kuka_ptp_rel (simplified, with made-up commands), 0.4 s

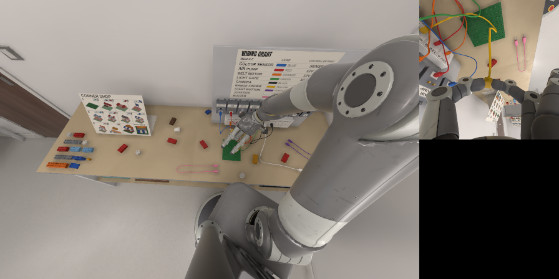R joints -26 19 -1 127 -123 -44 -8, 407 294 259, -11 42 -90, -99 -15 5, 11, tips 0 -20 158, 30 124 157, 0 14 160, -30 122 159. Torso joints 853. Base. Head 33 62. Camera -6 191 923, 39 26 -88, 54 -84 0

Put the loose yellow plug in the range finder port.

PTP_REL {A1 5.33, A2 0.13, A3 -5.75, A4 -0.85, A5 3.45, A6 3.19, A7 6.51}
GRIP(0.0)
